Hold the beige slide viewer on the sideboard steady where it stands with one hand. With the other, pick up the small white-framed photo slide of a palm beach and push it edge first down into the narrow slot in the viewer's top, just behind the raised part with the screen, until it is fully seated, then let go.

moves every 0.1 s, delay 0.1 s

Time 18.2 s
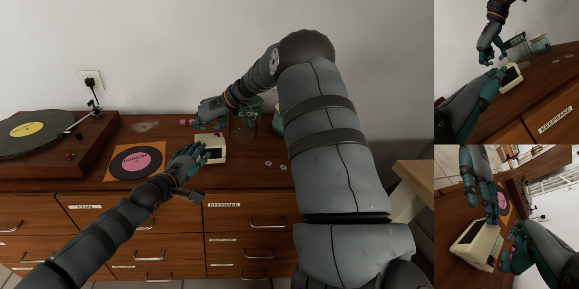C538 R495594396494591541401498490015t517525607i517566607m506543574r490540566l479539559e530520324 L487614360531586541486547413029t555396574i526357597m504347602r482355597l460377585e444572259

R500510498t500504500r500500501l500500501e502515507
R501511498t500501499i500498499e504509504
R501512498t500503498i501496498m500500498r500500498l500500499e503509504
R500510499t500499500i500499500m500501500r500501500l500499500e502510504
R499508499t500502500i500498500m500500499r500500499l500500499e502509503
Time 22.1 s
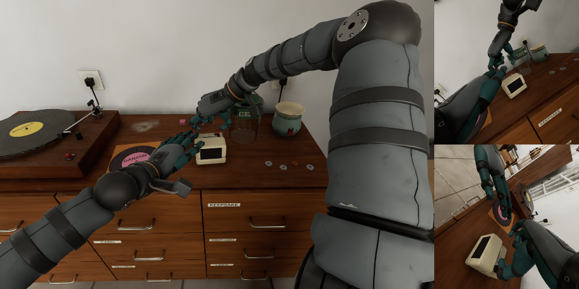C538 R497584381494595532401498490036t515512611i515582612m506543574r490540566l478539560e546511316 L483594346530587538486544411029t555396574i526357597m504347602r482355597l460377585e427564251

hold
hold
hold
hold
hold
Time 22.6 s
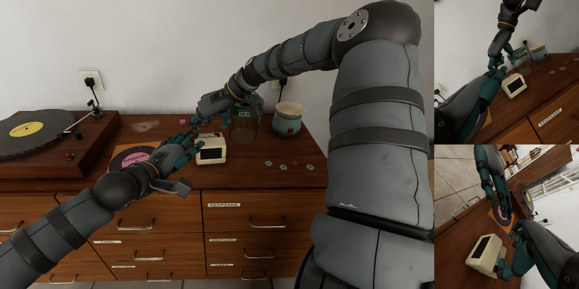C538 R497584381494595532401498490036t515512611i515582612m506543574r490540566l478539560e546511316 L483594346530587538486544411029t555396574i526357597m504347602r482355597l460377585e427564251

done
